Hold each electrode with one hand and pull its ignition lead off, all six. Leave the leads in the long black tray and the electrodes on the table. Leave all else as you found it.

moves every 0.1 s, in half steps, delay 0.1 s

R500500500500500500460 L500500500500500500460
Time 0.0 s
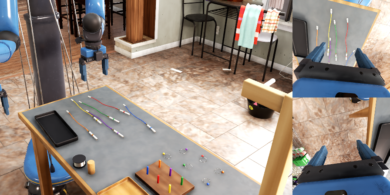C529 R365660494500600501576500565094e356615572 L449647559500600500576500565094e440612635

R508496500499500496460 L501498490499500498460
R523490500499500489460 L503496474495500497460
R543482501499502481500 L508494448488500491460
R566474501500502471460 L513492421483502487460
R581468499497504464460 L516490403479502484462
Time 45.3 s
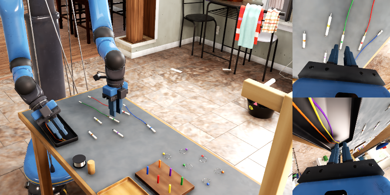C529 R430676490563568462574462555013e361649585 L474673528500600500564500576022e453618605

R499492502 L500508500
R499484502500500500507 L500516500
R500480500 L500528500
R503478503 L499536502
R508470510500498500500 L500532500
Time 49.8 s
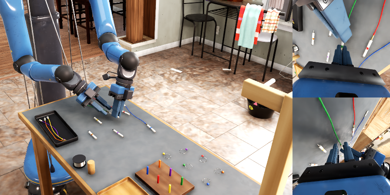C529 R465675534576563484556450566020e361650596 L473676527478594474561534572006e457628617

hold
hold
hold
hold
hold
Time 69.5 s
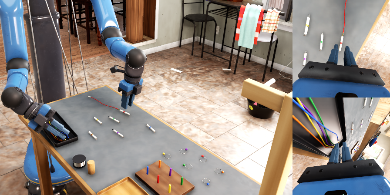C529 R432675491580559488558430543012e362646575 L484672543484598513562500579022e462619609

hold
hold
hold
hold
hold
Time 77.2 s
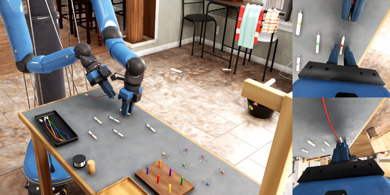C529 R468662554560572465561487578003e363650599 L483680543483598513562500579022e462619609

R482400514518500486500 L515436490
R470406521518500486500 L526420480
R467414514516500486500 L526432480
R471424499513502489500 L519458484500500500500
R470450482510504494500 L511480490
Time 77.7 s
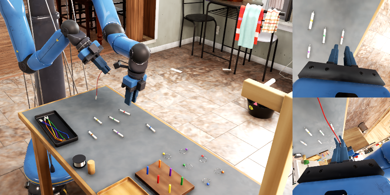C529 R461636558569568477558466574003e368649596 L488664539484598513562500579022e466611604

R465478470505506497500
R455494461502508499500
R442498453500508500500
R430498444500510500500
R424500436500512500500
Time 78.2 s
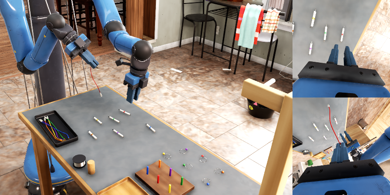C529 R449631547569568475562462569003e363650595 L489662538484598513562500579022e466610603

R421500433499514502500
R419502433499514502500
R421500433498514499500
R422500434498512499500
R429500442499512502500
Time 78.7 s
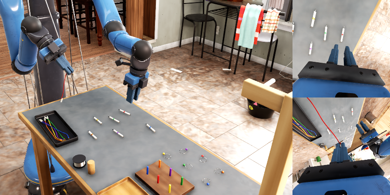C529 R427631529566567467569462561003e358650594 L489662538484598513562500579022e466610603

R437500448499510502500
R449500457500508500500
R462502465500508500500
R472508474
R482520481
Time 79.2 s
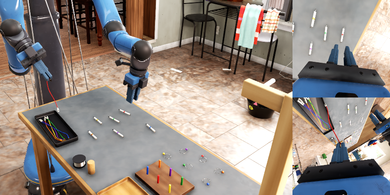C529 R412632516563568462574462556003e357650591 L489662538484598513562500579022e466610603

R499542481500502500500
R516558477
R535556462
R550552445
R557556443
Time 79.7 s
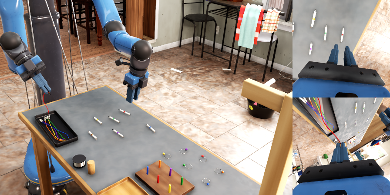C529 R416644508563568462574462555003e357650592 L489662538484598513562500579022e466610603

R556562447
R550570453
R544578460
R533578469
R522574479
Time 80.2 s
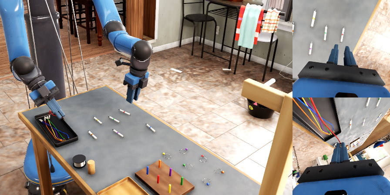C529 R430664495563568462574462555003e361649586 L489662538484598513562500579022e466610603

R514560487
R508542492500500500510
R503520497
hold
hold
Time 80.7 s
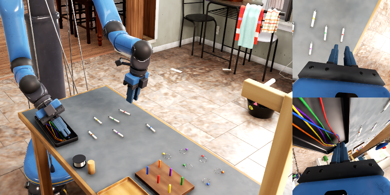C529 R433676492563568462574462555003e361649586 L489662538484598513562500579022e466610603

hold
hold
hold
hold
R500496500
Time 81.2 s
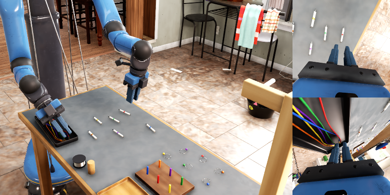C529 R433676492563568462574462555013e361649586 L489662538484598513562500579022e466610603

R500482500
R498464501500500500517
R490436499
R478414496
R453416491
